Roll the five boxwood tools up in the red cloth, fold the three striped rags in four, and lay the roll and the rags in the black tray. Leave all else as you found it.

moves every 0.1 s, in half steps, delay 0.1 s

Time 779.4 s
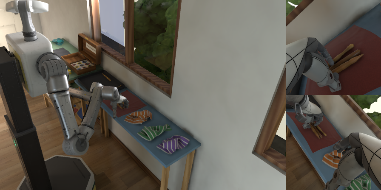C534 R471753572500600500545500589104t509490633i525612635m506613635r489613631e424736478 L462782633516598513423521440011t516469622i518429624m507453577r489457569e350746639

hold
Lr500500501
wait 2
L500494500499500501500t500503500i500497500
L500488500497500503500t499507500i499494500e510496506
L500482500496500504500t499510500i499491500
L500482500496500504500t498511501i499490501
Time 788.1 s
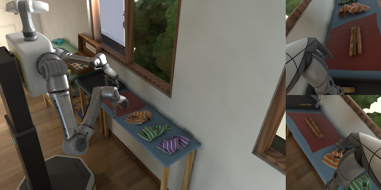C534 R471753572500600500545500589104t509490633i525612635m506613635r489613631e424736477 L450767670500600501409499541057t510499634i516399635m506453580r489457571e342715693

L484502548500534500500
L486502543500534500500
L486502543500532500500
L487502539499530501500
L488502535500528500500
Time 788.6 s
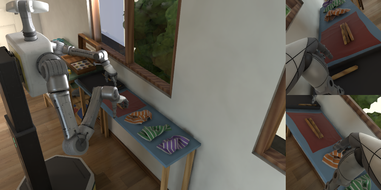C534 R471753572500600500545500589104t509490633i525612635m506613635r489613631e424736477 L447768682500600500425500566057t510499634i516399635m506453580r489457571e343704701

L489506528500522500500
L490506523500518500500
L493504517500514500500
L496504510500508500500
L497510503
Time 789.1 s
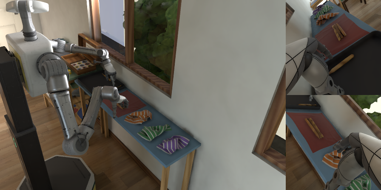C534 R470753572500600500545500589104t509490633i525612635m506613635r489613631e424736477 L445770689500600500438500578057t510499634i516399635m506453580r489457571e346701702

L497514500
L497516500
L499514499
hold
hold
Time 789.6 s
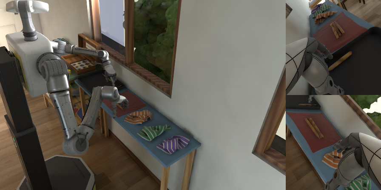C534 R470753572500600500545500589104t509490633i525612635m506613635r489613631e424736477 L445774689500600500438500578057t510499634i516399635m506453580r489457571e347702701

hold
L499502499
L500508500
L501512501
L501516501
L500518500500502500500
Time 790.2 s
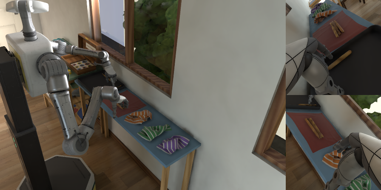C534 R470753572500600500545500589104t509490633i525612635m506613635r489613631e424736477 L445775689500600500438500578057t510499634i516399635m506453580r489457571e348703700

L500518500
L500514500
L499510501
L499504501
L497500503
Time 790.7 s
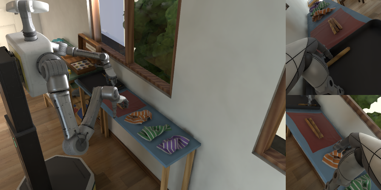C534 R471753572500600500545500589104t509490633i525612635m506613635r489613631e424736477 L445780690500600500439500579057t510499634i516399635m506453580r489457571e350705699

L495498506
L491498508
L488498511
L489498512
L489498512
